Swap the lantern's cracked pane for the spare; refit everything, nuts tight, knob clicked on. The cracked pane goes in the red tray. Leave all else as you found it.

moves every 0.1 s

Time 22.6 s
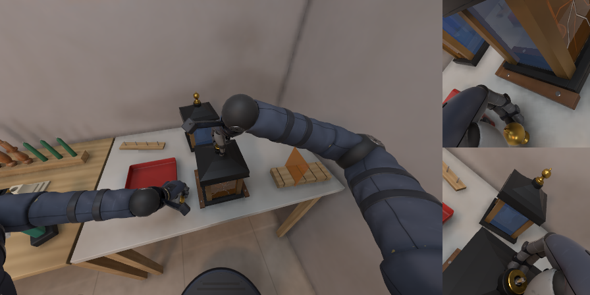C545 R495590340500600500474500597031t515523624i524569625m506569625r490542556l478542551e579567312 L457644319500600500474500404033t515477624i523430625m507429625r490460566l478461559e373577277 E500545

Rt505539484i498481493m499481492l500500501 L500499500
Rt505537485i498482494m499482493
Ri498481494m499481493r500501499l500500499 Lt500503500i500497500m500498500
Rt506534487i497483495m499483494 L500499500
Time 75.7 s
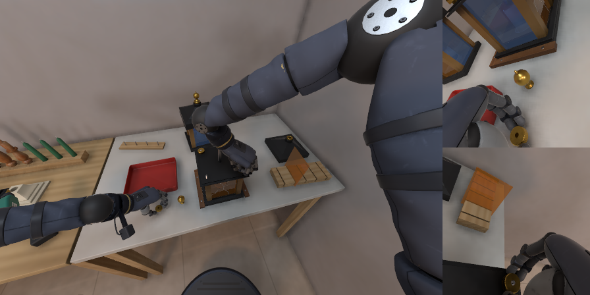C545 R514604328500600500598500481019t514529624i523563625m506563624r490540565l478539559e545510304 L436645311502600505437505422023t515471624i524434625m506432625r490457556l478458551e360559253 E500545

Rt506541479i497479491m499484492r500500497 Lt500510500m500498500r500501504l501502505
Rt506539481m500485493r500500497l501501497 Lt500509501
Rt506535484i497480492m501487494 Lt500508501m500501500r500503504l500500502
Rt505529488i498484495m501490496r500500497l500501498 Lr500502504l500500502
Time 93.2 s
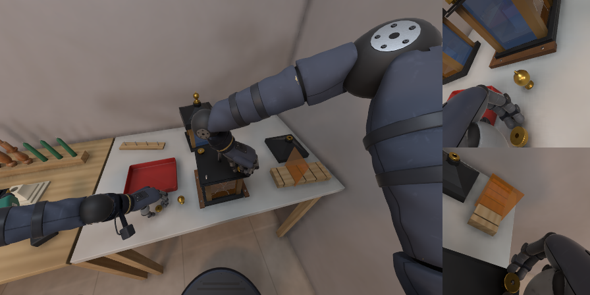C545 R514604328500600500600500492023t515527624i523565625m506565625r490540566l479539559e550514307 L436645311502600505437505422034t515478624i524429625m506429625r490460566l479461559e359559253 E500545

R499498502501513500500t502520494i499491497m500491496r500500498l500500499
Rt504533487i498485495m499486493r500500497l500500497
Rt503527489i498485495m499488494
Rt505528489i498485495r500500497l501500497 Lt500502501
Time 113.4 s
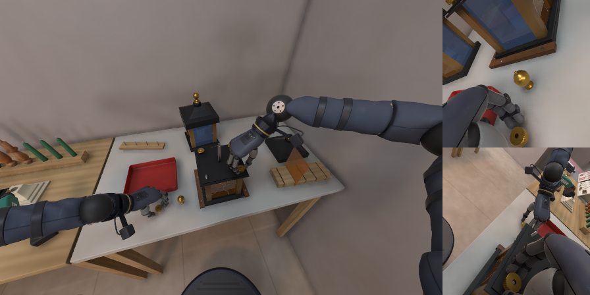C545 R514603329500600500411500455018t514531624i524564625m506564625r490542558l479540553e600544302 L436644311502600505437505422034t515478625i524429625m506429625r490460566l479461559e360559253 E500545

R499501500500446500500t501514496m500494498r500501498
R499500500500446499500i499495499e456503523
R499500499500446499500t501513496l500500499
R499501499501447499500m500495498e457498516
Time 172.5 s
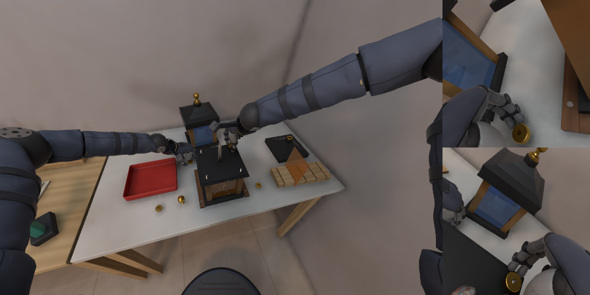C545 R506604357499600500480500598030t515524625i524570625m506569625r490540566l479539560e571510302 L457645371501600501437502422033t515477624i524429626m506429626r490460566l479461560e393556303 E500545

R500500501500551500500e489533521
R499500500500553500500e481537523 Lt500501500
R499500500500553500500e471532520
R500501499499553500500
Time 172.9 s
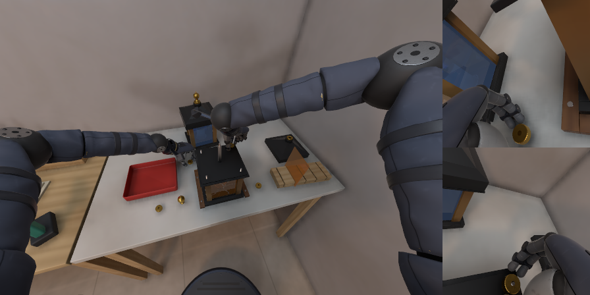C545 R507604358499600501553499585030t515524625i524570625m506569625r490540566l479539560e564524311 L457645371501600501437502422034t515477625i524429626m506429626r490460566l479461560e393556303 E500545

R500501499499553500500
R499501499499553500500e459514506
R498501499499553500500
R498500500499553500500e474537508
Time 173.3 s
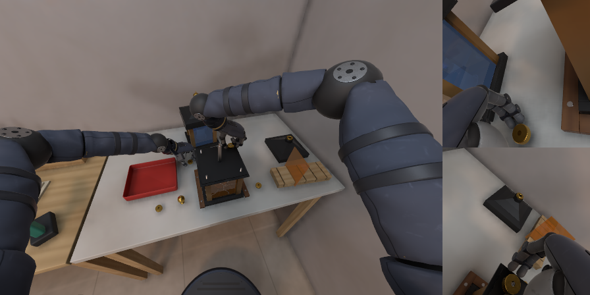C545 R507604358499600501595500532030t515524625i524570625m506569625r490540566l479539560e548531314 L457645371501600501437501422034t515477625i524429626m506429626r490460566l479461560e393556303 E500545

R500500500499553501500t500506500i500495500m500496500e481544509
R502503500499553500500e477527502
R501502500499547500500i500495500m500496500e474506497 Lt500501500
R499499500500528500500t501506498i500498499
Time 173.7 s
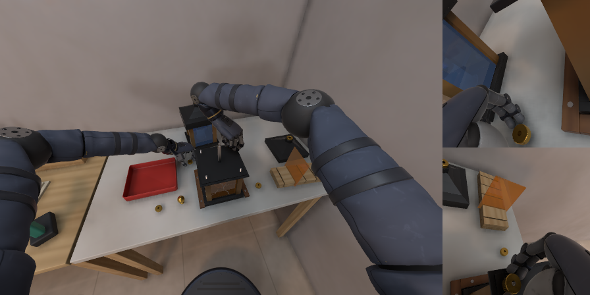C545 R506604357500600500587500450023t514528625i524565625m506566625r490540566l479539560e538542315 L457645371501600501437501422034t515478625i524429626m506429626r490460566l479461560e393555303 E500545

R500500501500510500500t503520493i499492497m500493497r500501498l500501498
Rt504530488i498486495m500488494r500500497l501500497
Rt504532487i498484495m499487494r500500497l501500497
R502499500500495500500t506536483i497482493m499485493r500500497l501501497 Lt500501500
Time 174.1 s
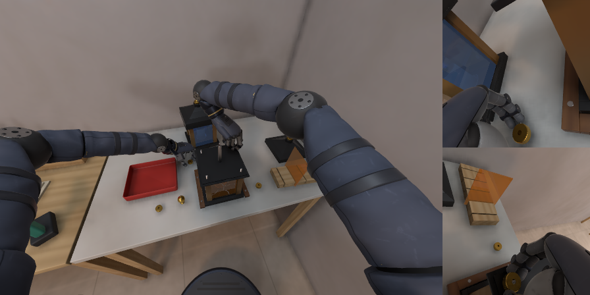C545 R506604357500600500582500442017t514531623i524564625m506563624r490540563l479539557e537543315 L457645371501600501437501422034t515478624i524429626m506429626r490460566l479461560e393556303 E500545

R502500500500476500500t506535484m499486494r500500497l501500497e515497501
R502500499501457500500t506533485i497483494m500487495r500500497l500500498e529501504
R502499500501448500500t504529488i498486495m500490496r500500497l500500498e531490502 Lt499501500
R502499501501446500500t503525490i498488496m501492497l500500498
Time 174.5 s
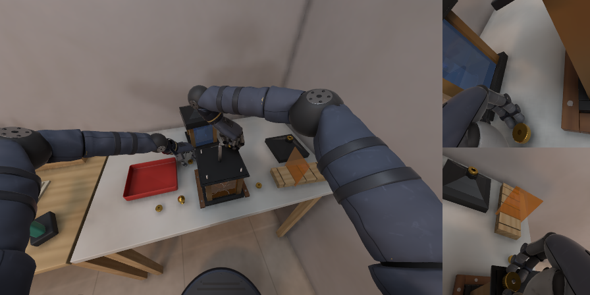C545 R506604357500600501598500480016t515532624i524564625m505562624r490540560l479539554e545541316 L457645371501600501437501422034t515477624i524429626m506429626r490460566l479461560e394555303 E500545

R502499501500446500500t501520493i498490497m501494498r500501497l500501498e531476497
R502500501500446500500t501515495i499493498m501496498
R502500501500446500500t500512497i499494499m500497499l500501499
R501500501500446500500t500510497i499495499m500498499r499501499l500501499
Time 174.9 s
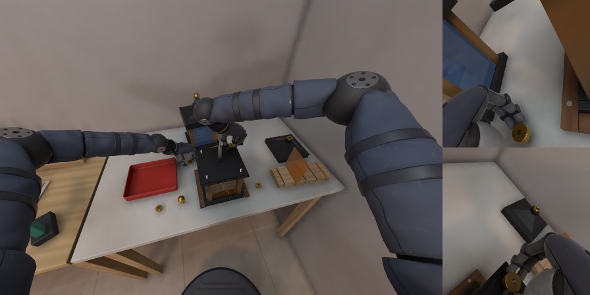C545 R506604358499600500578500562018t515530624i524564625m506563624r490541557l479540552e560534315 L457645371501600501437502422034t515478624i524429626m506429626r490460566l479461560e394556303 E500545

R501500501501446500500t500512497i499494499
R500500501501446500500t501513496i499493498r500502499l500501499
R500500500501446500500t501516496i499492498m500496499r500502499e547499486
R500500500500446500500t501517495
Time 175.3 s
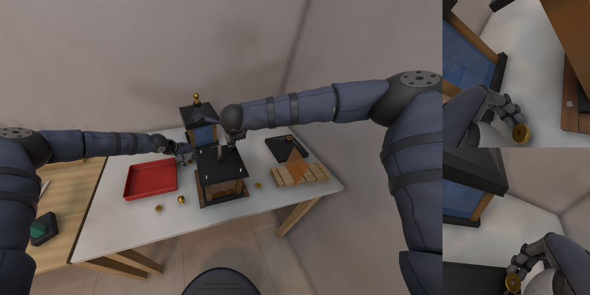C545 R506604358500600500512500599018t514530624i523564625m506563624r490543556l478542551e578532310 L457645371501600501437502422035t515478624i524429626m506429626r490460566l479461560e393556303 E500545

R500500500500447500500i499492497m500495498
R500500500501450501500t501515495m500496498e533508487
R500500500501456501500t501513496i499493498
R499500500501461501500t501514496i499492498
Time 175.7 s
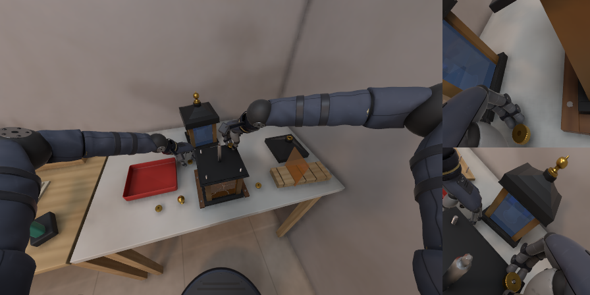C545 R507604358500600500445500584018t514531624i524564625m506563624r490543556l478542551e591535305 L457645371501600501437501422035t515479624i524429626m506429626r490460566l479461560e393556303 E500545

R499500500501464501500t501518494i498489497m500493498 Lt501499501
R499500500500465501500t502520493e506515500
R499500500500465500500m500492498 Lt501499500
R499500500501465500500t502518494m500493497
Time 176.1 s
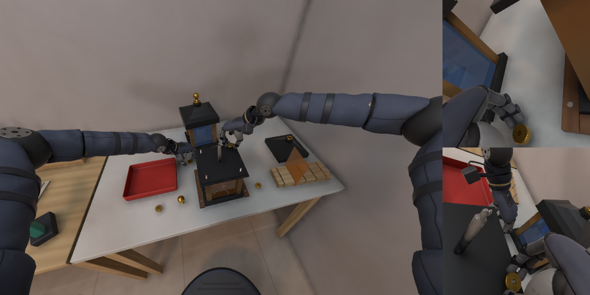C545 R506604358500600500414500551018t514531624i524564625m506563625r490543556l478542551e594541305 L457645371501600501437501422035t515479625i524429626m506429626r490460566l479461560e393555303 E500545

R499500500501462500500t502516495i499491497
R499500500500457500500t501515496m500495498e481522512 Lt501499500
R499500500500453500500t501514496i499492498
R499500499500450500500
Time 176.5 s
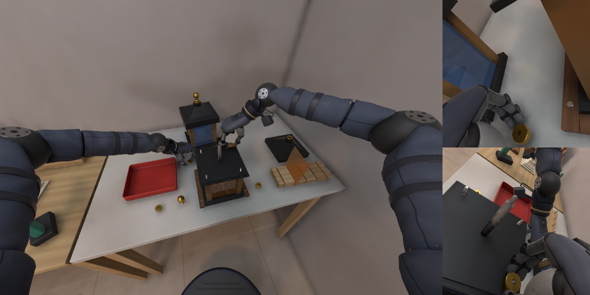C545 R506603358500600500401500487018t514531624i524564625m506563624r490543556l478542551e587551310 L457644371501600501437501422034t515478625i524429626m506429626r490460566l479461560e393555303 E500545

R499500499500448500500e451510518
R500500499501447500500t501513496i499493498m500496498 Lt500499500
R500500499501446499500t501512497i499494498m500497499
R500501499501446498500t501510497e434496508
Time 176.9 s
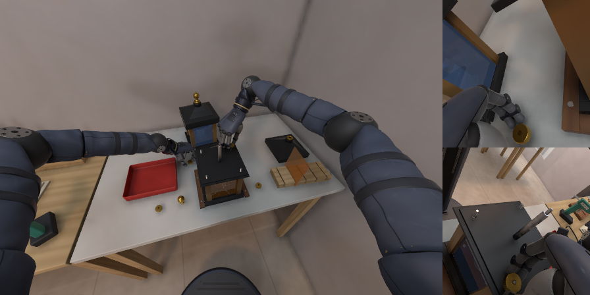C545 R506604358498600501438499421018t513530624i524563625m506563624r490543556l478542551e565555316 L457645371501600501437501422034t515478625i524429626m506429626r490460566l479461560e393555303 E500545

R500500499501451498500 Lt500498500
R500500499501461499500t502511497i499495499
R500501499500469499500t502514496i499494498m500497499e463488497 Lt500498499e500500500
R500501500501472498500t502517496m500497499e465478496
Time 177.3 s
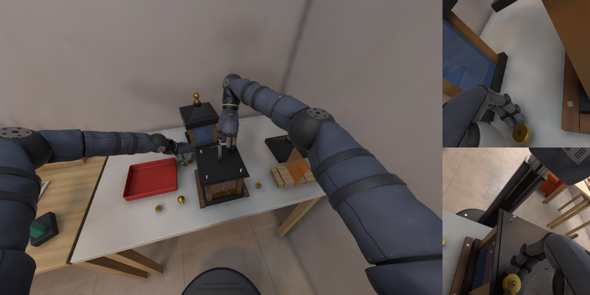C545 R506604357498600500488500401019t514529624i524563625m506562624r490543556l478542551e545552317 L457645371501600501437501422034t515478625i524429626m506429626r490460566l479461560e394555303 E500545

R501500500501479498500t501508498i500497499m500499499e475481495
R501499500501490498500t499500500i500501500m500501500
Rt499498500i500502500m500502500
Rt499497500i500503500m500504500 Lt500501500
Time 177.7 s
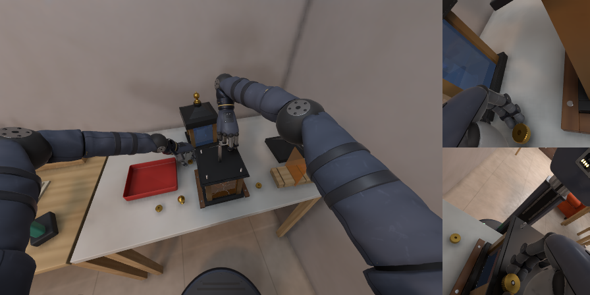C545 R506604357499600500512500401021t514527625i524564625m506563624r490543556l478542551e538547316 L457645371501600501437502422032t515476624i524429626m506429626r490460566l479461560e393556303 E500545

Rt499496499i500504500m500504500
Rm500504500
Rt500498500m500503501r500499502l500499501 Lt500501501
Rt501499500i500502500r500498506l501498505
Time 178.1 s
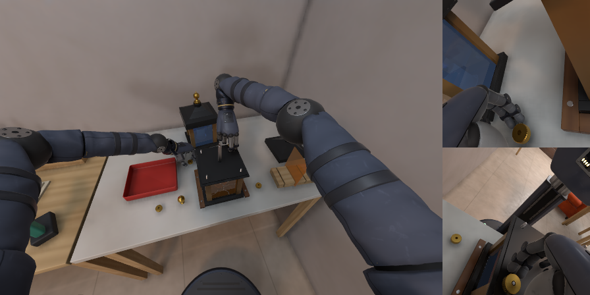C545 R506604357500600500512500401029t514524624i524568625m506567624r490543556l478542551e538547316 L457645371501600501437502422033t515477624i524429626m506429626r490460566l479461560e393556303 E500545

R501500500500513500500m500502501r500499504l500499504 Lt499501501
R500500500500534500500r500497504l500500504e535506504
R501500501500549501500r500498504l500499504
R502500501500553501500l501499504 Lt499502500
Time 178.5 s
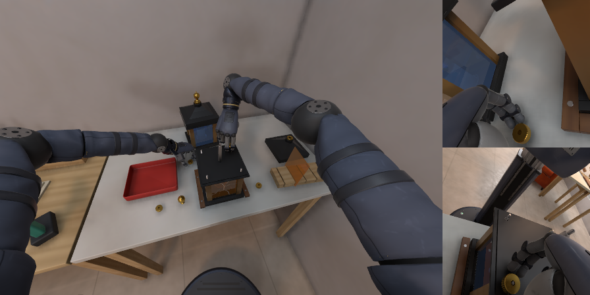C545 R506604358500600501471501404031t515523624i524569625m506570625r490540562l478540556e551549317 L457645371501600501437502422033t515477625i524429626m506429626r490460566l479461560e394556303 E500545

R502499500500553501500 Lt499502500
R500499499500553501500r500500502
R499498499500554501500l500500501 Lt500502500
R500499500500554501500r500501501e553486482
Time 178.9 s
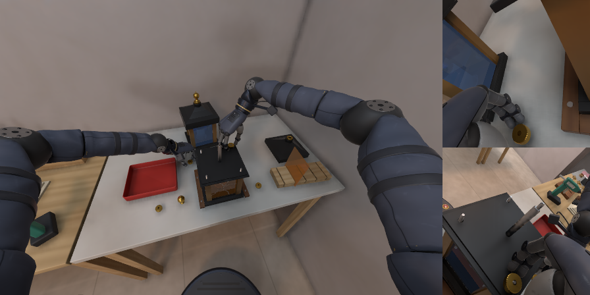C545 R506604358501600501412501452031t515523624i524570625m506570625r490539565l479539559e576547314 L457645371501600501437501422033t515477624i524429626m506429626r490460566l479461560e393556303 E500545

R500499500500553502500r500501501
R500500499500552502500e531470481
R500500499500548501500
R499499499500542501500e499452486
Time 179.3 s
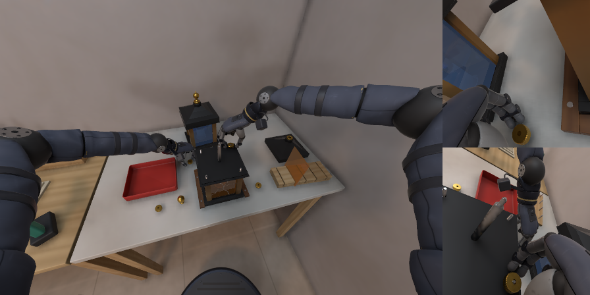C545 R506604358501600500403501525031t515523624i524570625m506570625r490540566l478539560e589534306 L457645371501600501437501422034t515478624i524429626m506429626r490460566l479461560e393555303 E500545

R498500499500538501500
R499500500500531500500 Lt500501500
R500500500500524500500
R501500500500519500500
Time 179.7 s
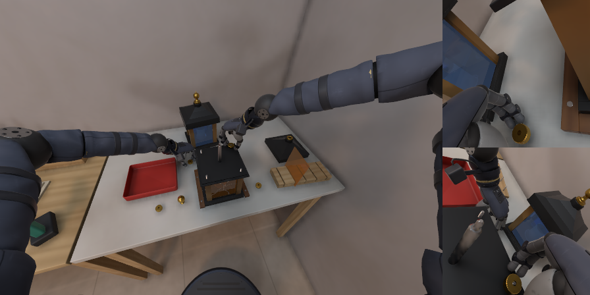C545 R506604358500600500424500565031t515523624i524570625m506570625r490540566l478539560e579513302 L457645371501600501437501422034t515478624i524429626m506429626r490460566l479461560e393556303 E500545

R501500500500517500500e467470491
R501499500500517500500e479483494
R500500500500517500500e488492497
R500501500500522500500e495500501 Lt500500501
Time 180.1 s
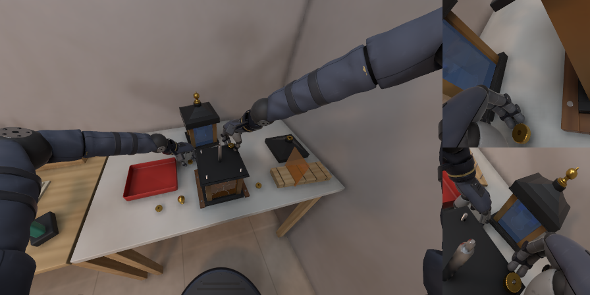C545 R507604357500600500443500582031t515523624i524570625m506570625r490540566l478539560e569505299 L457645371501600501437501422035t515478624i524429626m506429626r490460566l479461560e393556303 E500545

R499500500500530500500e505510506
R499499501500537500500e508519512
R500500501500543500500e503527517
R500500501500549500500e493531520
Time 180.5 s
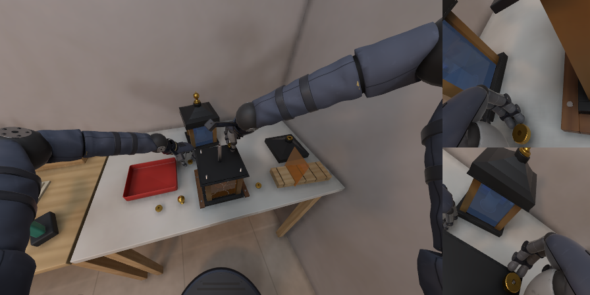C545 R506604358500600500490500600031t515523624i524570625m506570625r490540566l478539560e570512303 L457645371501600501437501422034t515478625i524429626m506429626r490460566l479461560e393555303 E500545

R500500501500552501500e484535522 Lt501500500
R499501500500553500500e480542524 Lt501500499
R499501499499553500500e472538520
R500502499498553500500 Lt500500499
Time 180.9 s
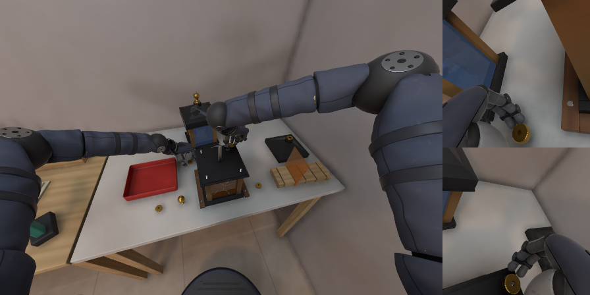C545 R507603358499600501562499578031t515523624i524570625m506570625r490540566l478539560e563527312 L457645371501600501437501422035t515478624i524429626m506429626r490460566l479461560e393555303 E500545

R500501499499553500500
R499501499499553500500e462517506 Lt500499500
R499501499499553500500
R499500500499553500500t500501500m500499500e473532505
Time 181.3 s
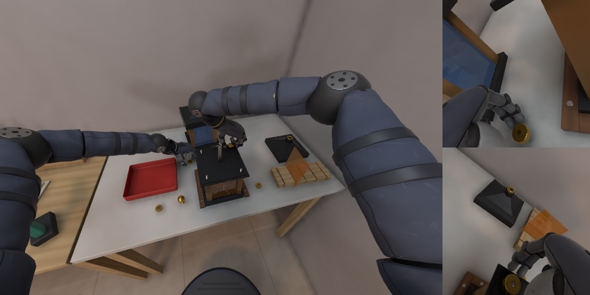C545 R507604358500600501599500511031t515523624i524570625m506570625r490540566l478539560e548535315 L457645371501600501437501422034t515478624i524429626m506429626r490460566l479461560e393556303 E500545

R500501500499553500500t500504500i500497500m500495500e475530503
R501502500499552500500e473510497 Lt500499500
R500500500500537500500t500504500i500497500m500495500e479498496
R499499501501516500500t500498500i500497500
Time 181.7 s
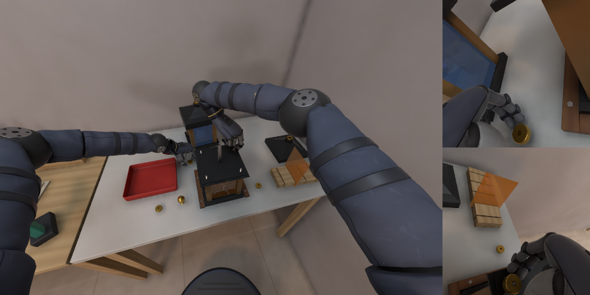C545 R506604357500600500583500445024t515527624i524567625m506565625r490540566l478539560e537542315 L457645371501600501437501422034t515478624i524429626m506429626r490460566l479461560e393556303 E500545

R500500500t501501500i499500500
Rt502520494i498492498m500491496r500500498l501500498
Rt504536486i498484495m499483492r500500497l501500497
R501500500500499500500t504536484i498484494m499483491
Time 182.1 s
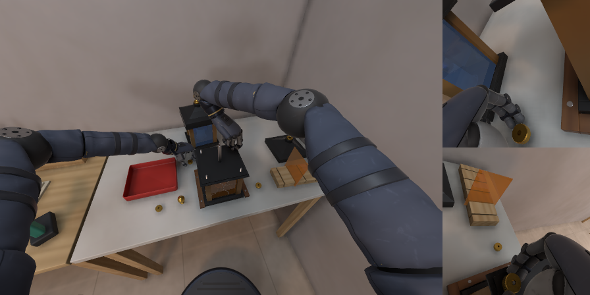C545 R506604357500600501582500442018t514530623i523564624m506562624r490540564l479539558e537542315 L457645371501600501437501422034t515478624i524429626m506429626r490460566l479461560e393556303 E500545

R502500500500484500500t506538481i498482493m500482490r500500497l501500497e510497501
R502500500500464500500m501484492r500500497e523501503
R502499501500451500500t505537482i497480493m500483492l500500498e528499504
R502499502501447500500t504532486i497484495m498485494r500500497l500500498e529484500 Lt500500501
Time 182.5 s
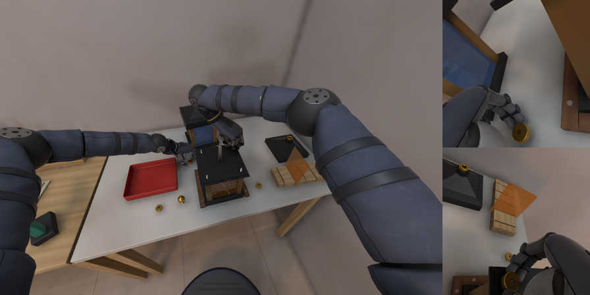C545 R506604357500600500598500482016t515531623i525563624m508561624r490540561l479539555e544542316 L457645371501600501437502422033t515477624i524429626m506429626r490460566l479461560e394556303 E500545

R502500503501446500500t503525491i497488497m498489496l500500498 Lt500501501
R501500502500446500500t504518494i498492497m498492497r500501497l500501498e532478496
R501500502500447500500t503512497i498494498m499495498l500501498 Lt500501500
R501500502500447500500t503509498i499496499m500497499
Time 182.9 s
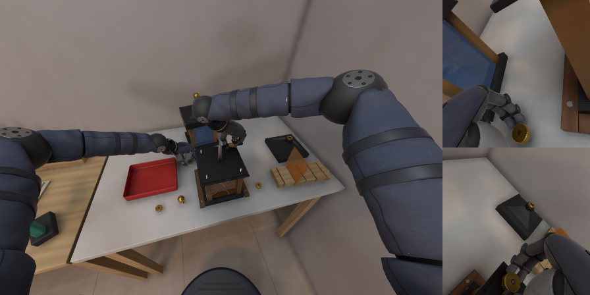C545 R507604358500600500583500556018t515530624i524564625m506561625r491541558l479540552e558533315 L457645371501600501437502422033t515477625i524429626m506429626r490460566l479461560e393556303 E500545

R500500501501446500500t501506499i499497500m500498500r499501499l500501499
R499500501501446500500t501507498i500497499
R499501501500447500500t501509498i500496499m500497499r499501499l500501499
R499501500500447500500t501508498m501498499r500501499e546503486
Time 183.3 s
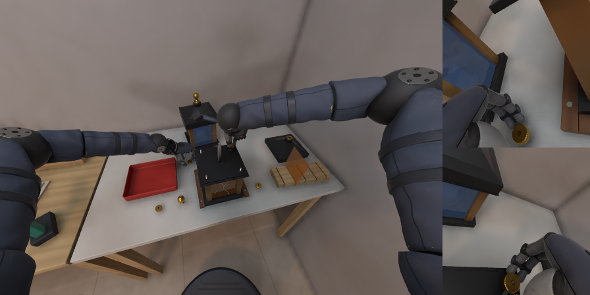C545 R506604358500600500519500598019t516529624i524564625m505561625r490542557l478541551e576532311 L457645371501600501437501422034t515478625i524429626m506429626r490460566l479461560e393556303 E500545

R499501500500449501500t501510498i499495499m501497499r500502499
R499501499500450501500t501512497i499494498m500496498
R498500499500454500500e525508490 Lt500500499
R498500499501460500500t501510497
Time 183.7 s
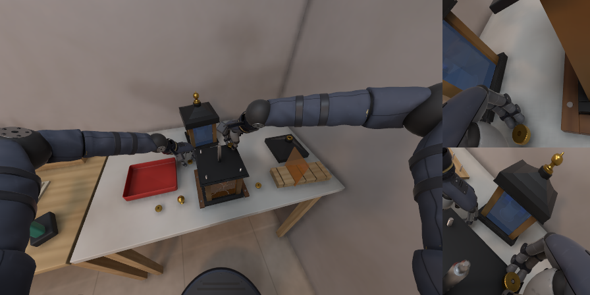C545 R506604358500600500449500586018t515530624i524565625m506562625r490543556l478541551e591535305 L457645371501600501437501422034t515478625i524429626m506429626r490460566l479461560e393555303 E500545

R498500499500465501500
R499500499500466501500t501513496i499492498m500494498
R499500499500466500500t502515496i498491498m500493498e501516503
R499500499500465500500t502517495i498491497
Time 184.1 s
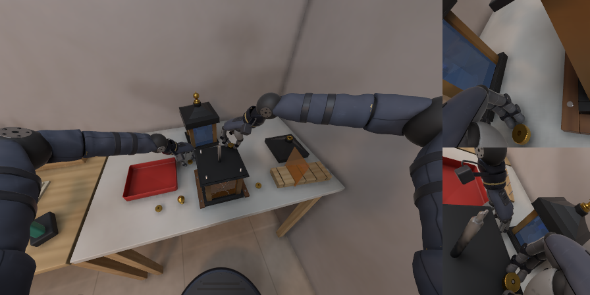C545 R507604358500600500414499550018t515530624i524564625m505561625r490543556l478541551e594540305 L457645371501600501437501422034t515478624i524429626m506429626r490460566l479461560e393556303 E500545

R499500499500463500500t502515495
R499501499500459500500t502513496i499493498m501495498 Lt500500501
R499501498500455499500t502511497m501496498e474521515
R499500498500451499500
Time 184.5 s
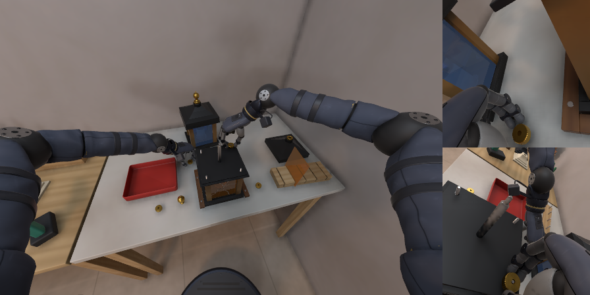C545 R506603358500600500400500494018t515530624i523564625m506562625r490543556l478541551e588551309 L457645371501600501437502422034t515478624i524429626m506429626r490460566l479461560e393555303 E500545

R500500498500448500500i499493498e455511518 Lt500499500
R500501498500447500500
R501501498501447499500
R501501498501446498500e436498510
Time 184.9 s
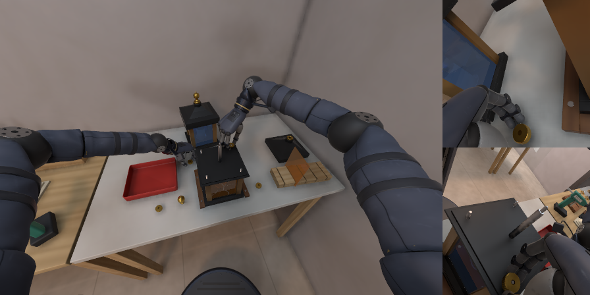C545 R506604358498600501432499427018t515529624i523564625m506561625r490543556l478541551e568555316 L457645371501600501437501422034t516478624i524429626m506429626r490460566l479461560e393555303 E500545

R501500499500448498500 Lt499500500
R501500499500457498500t502514496
R502501499501467498500t501515496i499493498m500495499
R502501499501471498500m500496499e468480496 Le500501501
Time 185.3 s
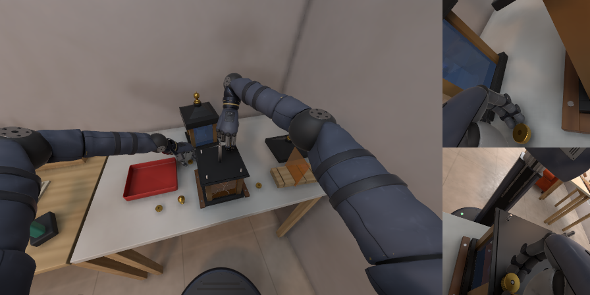C545 R506604357498600500489500401018t516529624i523563625m506560625r490543556l478541551e547554317 L457645371501600501437501422034t515477624i524429626m506429626r490460566l479461560e394555303 E500545

R502500500501475498500t501511497i499495499m500497499e470474495
R502499501501484498500t501504499i500499500m500501500
Rt501500500i500502500m500502500
R503500501t500498500i500503500m500503500
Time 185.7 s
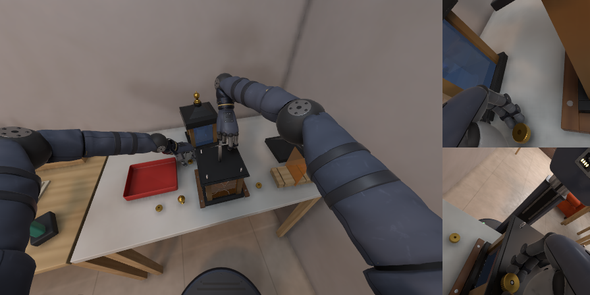C545 R506603357499600500512500401020t516528624i523564625m506561625r490543556l478541551e539547316 L457645371501600501437502422033t515477624i524429626m506429626r490460566l479461560e394555303 E500545

Rt500497500i500504500m500504500
Rt500496500i500504500m500504500
Ri500501500
Rt500499500m500504500r500499501l500499501
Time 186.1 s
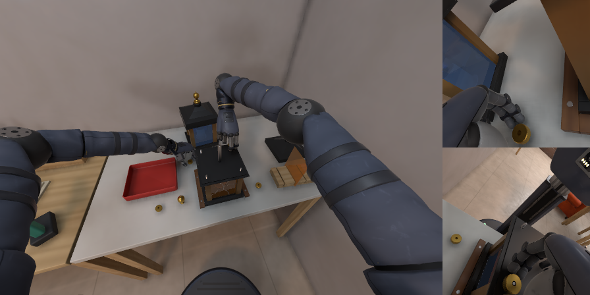C545 R506603358499600500512500401027t516524624i523568625m506565625r490543556l478541551e538547316 L457645371501600501437501422034t515478624i524429626m506429626r490460566l479461560e393555303 E500545

R500500500500505500500i500501500m500504500r500500503l501497503
R500500500500523500500r500499504l501498505
R501500500500542500500r500497505e544502505
R502500501500552501500r500498506
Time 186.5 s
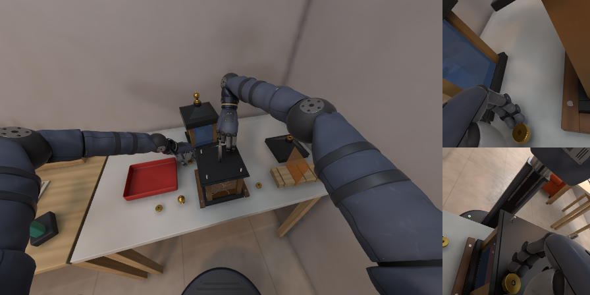C545 R507604358500600501481501402031t516524624i523569625m506569625r490542560l479539555e548548317 L457645371501600501437502422033t515477624i524429626m506429626r490460566l479461560e394555303 E500545

R501500500500554501500t499500500l500500502
R500499499499554501500 Lt500501500
R499498499499553501500r500500502l500500502
R500498500500553501500
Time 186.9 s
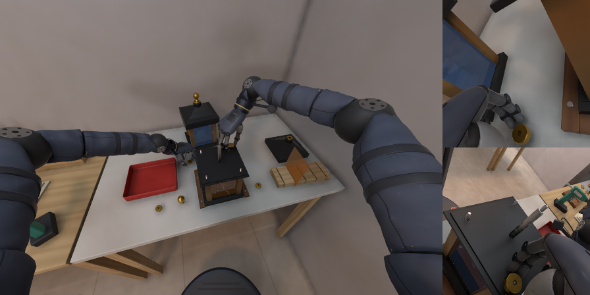C545 R506604358501600500417501444031t515524624i523569625m506570625r490540565l478539557e573546314 L457645371501600501437501422034t515478624i524429626m506429626r490460566l479461560e393556303 E500545

R500499500500553501500l500500502e550484480
R500500499500553502500
R500499499500551502500e525464481
R499499499501545501500
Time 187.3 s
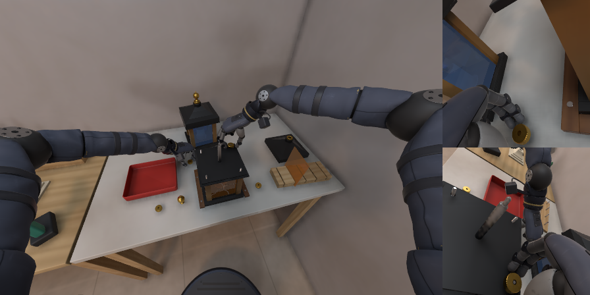C545 R506604358500600500401500517031t515524624i523569625m506570625r490540566l478539559e589536307 L457645371501600501437501422034t515478624i524429626m506429626r490460566l479461560e393555303 E500545

R499499499501540500500
R499500499500535501500e472443488
R500500500500528501500
R500500501500521500500
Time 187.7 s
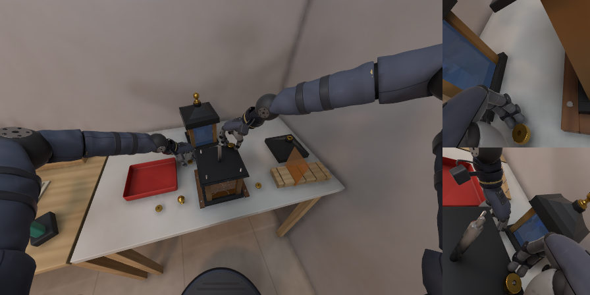C545 R506604357500600501422499563031t515524624i523569625m506570625r490540566l478539559e580514302 L457645371501600501437501422034t515478624i524429626m506429626r490460566l479461560e393556303 E500545

R500500500500518500500e466470491
R501500500500517500500e478483494
R501500499499517500500e486490496
R500500500499518500500e491495499
